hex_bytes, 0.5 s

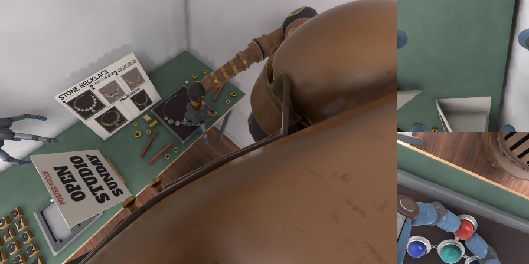R -4 783 399, 0 100 0, -92 0 -39, 18, tips 0 -19 162, 135 0 166, 0 19 162, -135 0 167. L -759 644 239, 15 98 14, -99 13 10, 190, tips 0 105 179, 105 0 179, 0 -105 179, -105 0 179. Base. Camera 812, 0 92 40, 100 0 0

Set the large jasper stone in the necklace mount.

800800800800800800D7580079B80B8008008007FE86480D800800800800800800800800800070800800800800800800800800800800800800800800800
